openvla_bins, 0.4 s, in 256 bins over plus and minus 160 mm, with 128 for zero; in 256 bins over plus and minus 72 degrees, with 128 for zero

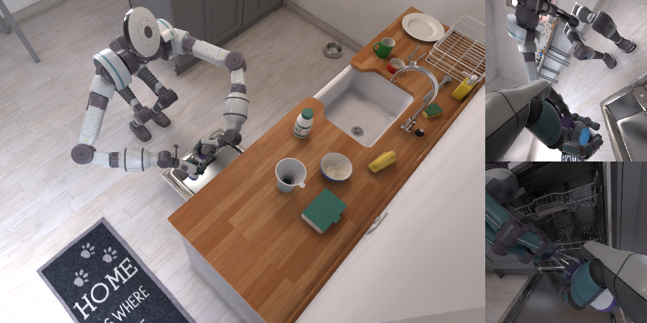R -261 27 2116, 50 -8 86, 69 64 -34, 10, tips 21 42 151, 30 78 152, 7 66 152. L -242 -39 2029, -41 74 53, 87 49 -1, 20, tips 22 -36 153, 30 -77 155, 6 -75 154. Base. Camera 2147, 5 -48 -87

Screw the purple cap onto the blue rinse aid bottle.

125 126 129 132 120 123 0 130 141 118 128 121 125 128 123 125 128 128 128 116 149 143 6 129 119 121 128 135 123 128 130 126 128 128 128
